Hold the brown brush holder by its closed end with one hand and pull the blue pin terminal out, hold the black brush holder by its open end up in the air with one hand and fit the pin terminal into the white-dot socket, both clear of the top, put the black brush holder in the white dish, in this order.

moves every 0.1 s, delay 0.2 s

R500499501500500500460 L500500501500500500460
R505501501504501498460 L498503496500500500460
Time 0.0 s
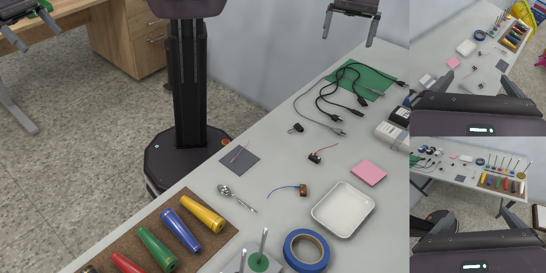C545 R396626456565567463459490409110e358586559 L599635470479573435403491522110e602586591

R513505501509503494460 L495509489501500499460
R522508500516506490460 L492518480502499499460
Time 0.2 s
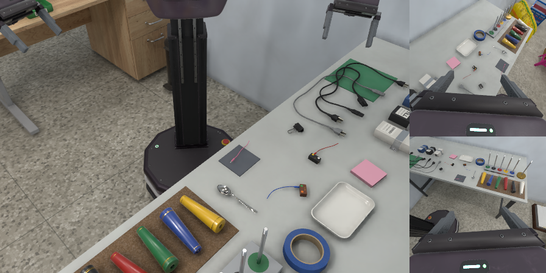C545 R396626456565567465459492409105e358587558 L599636469479573435403491522107e603586590

R530511499523508487460 L489524472502498499460
R535512499527509485460 L487527467503498498462
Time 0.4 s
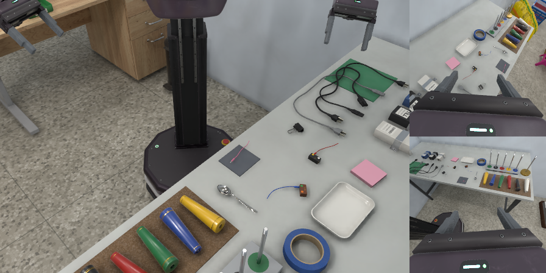C545 R399627456568566468456501410083e358587557 L598638467479574436403491522085e604586588

R537513499528510484460 L486529465503499498500
R537512500528511483466 L485530465503499498500
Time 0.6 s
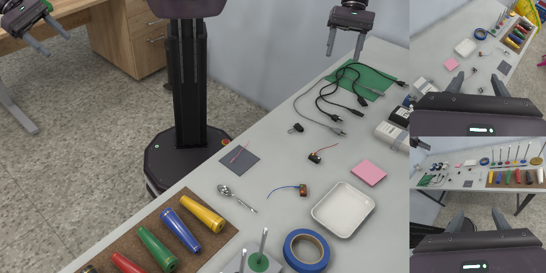C545 R409631455574563478451530418050e356591549 L594646457481576438402492520049e611589576

R537511501528511483500 L485530467503498497500
R537511500528510483500 L485529467502498497500
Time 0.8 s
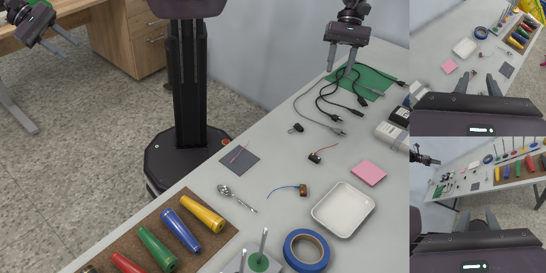C545 R417634454581557485450553431022e355594545 L591653449482578440402493519040e615594565

R537511498528510483500 L485529466502498498500
R536511497528511483500 L485529465503498498500
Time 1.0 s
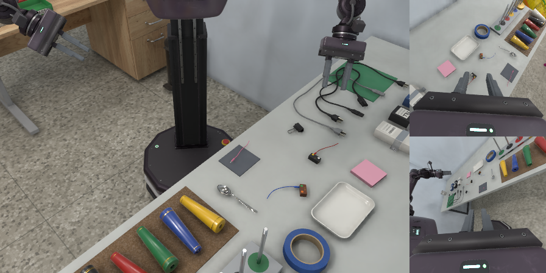C545 R426636454587549490453572449016e354597541 L588659441485579441402494517040e616600555

R536511497529511483500 L485529464503499498500
R536511498529511483500 L485529465503499498500
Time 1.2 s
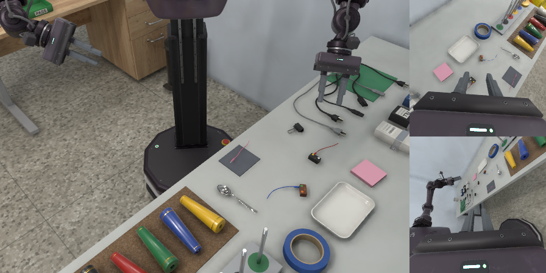C545 R434639453592540493460587470016e354599538 L584666433487581443401495516040e616607544

R536511497528511483500 L485529466503498497500e486522454
R535510496528511483500 L485529466503498497500
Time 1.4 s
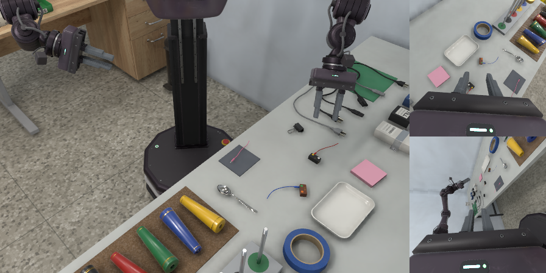C545 R442642452595529493470595494016e354601535 L581673425488583445401496515040e614613534

R535511495528511483500 L486528465502498498500
R535512495528511483500 L487531467502498498500
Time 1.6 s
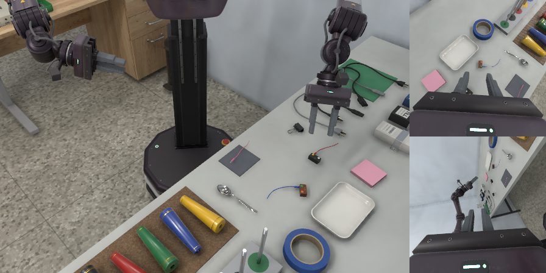C545 R450644451598518491483597516016e355603531 L578680417491584447401498514040e610618524

R535511495529511483500 L488534469502499498500
R535511494529511483500 L491537476502499498500
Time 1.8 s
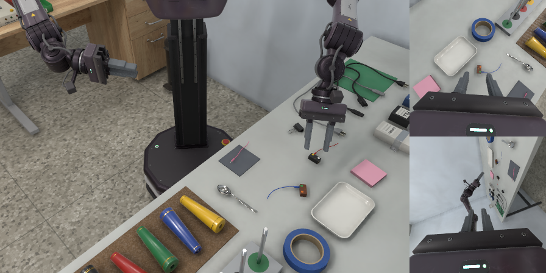C545 R458647450599508486498592538016e356607526 L575687409492585449401499512040e605622515

R534512494528511483500 L495539485
R533512494527511483500 L498534494
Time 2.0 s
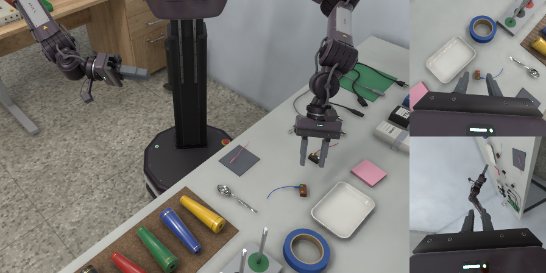C545 R464648449598501481509584553016e356609524 L573693404493586450401499512040e603624511

R531512495526511484500e514528479 L500523499
R526510496522509488500 L502513501
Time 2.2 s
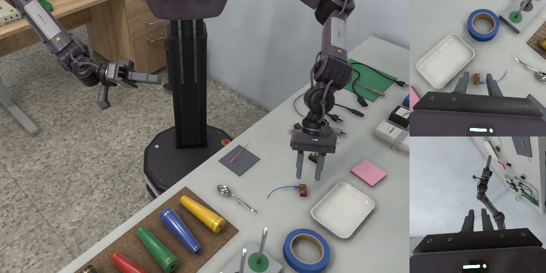C545 R473652447595492471527564571016e360619517 L571704401494587451401500512040e597628506

R518507496516506492500 L501504501
R509505498509504495500
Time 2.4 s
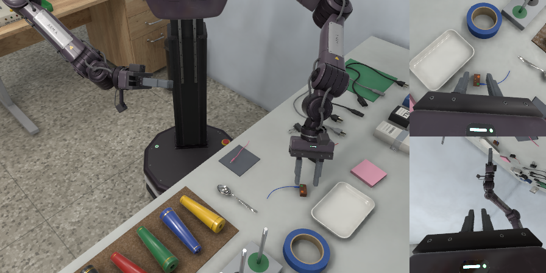C545 R480654446592488463538548579016e363623513 L572707401494587450401500512040e597629506

R502502500503502498500
R500500501
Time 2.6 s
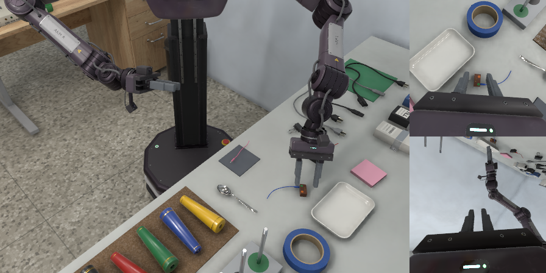C545 R482655445590487459542540581016e364626512 L572707401494587450401500512040e597629506

hold
hold
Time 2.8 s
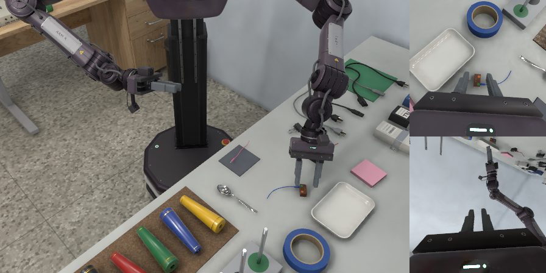C545 R482656445590487459543539581016e364626512 L572707401494587450401500511040e597629506

hold
hold
R499499502 L500498502
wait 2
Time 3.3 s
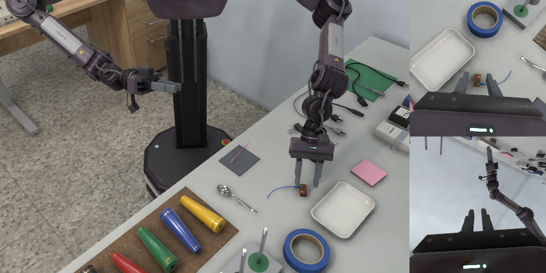C545 R482656445590487459543539581016e364626512 L572707401494587450401500511040e597629507

R500499501
hold
L499501500
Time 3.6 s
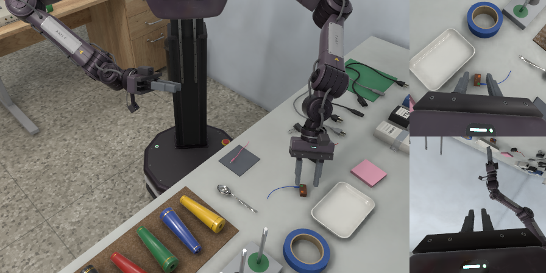C545 R482655445590487459543539581016e364626512 L572707401494587450401500511040e597629507

L499508498
L498514496
L498515495
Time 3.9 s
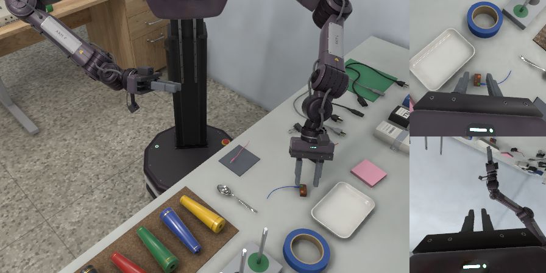C545 R482655445590487459543539581016e364626512 L572708401494586450401500511040e596630506

L499514496500500500460
L500512498
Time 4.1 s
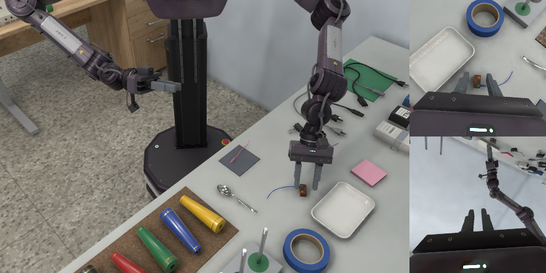C545 R482655445590487459543539581016e364626512 L571712400494587450401500511040e594631504

L499508499
L500503500
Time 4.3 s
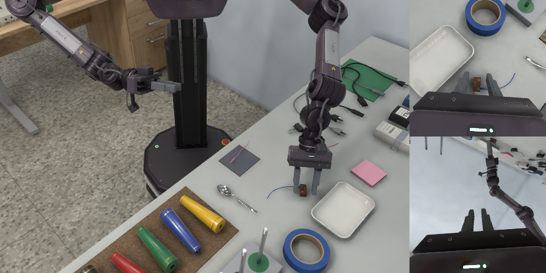C545 R482655445590487459543539581016e364626512 L571715399494587451401500512040e592633503

hold
hold
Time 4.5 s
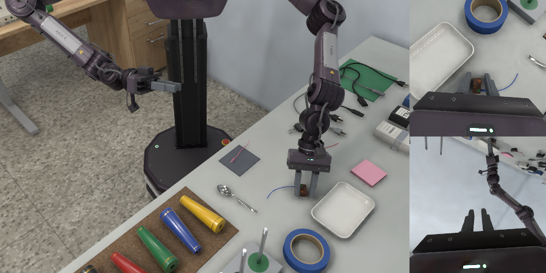C545 R482655445590487459543539581016e364626512 L571717398494587450401500511018e592633503

R509502497506502496500 L499489502
R520506491512504493500 L497477502500500502500
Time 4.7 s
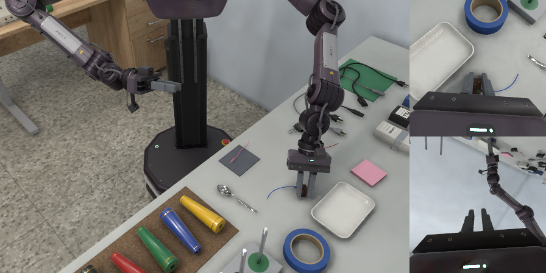C545 R482655445590487459543539581016e364626512 L571717398494587450401500511018e592633503

R531509486518507489500 L490466501499498508500
R539512482524509486500 L481461503498497515500
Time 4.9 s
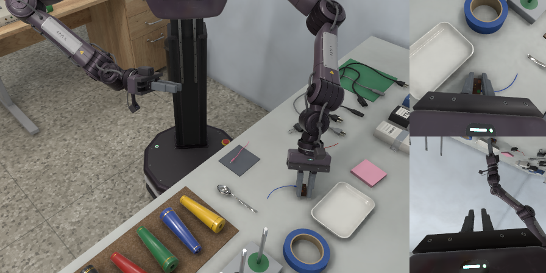C545 R485656444589487456546532583016e367631510 L571713398494587450401500512018e593631504

R543514480526509485500e539540480 L474460504497496520500
R544515479527510484500e545539482 L470462505497496523500
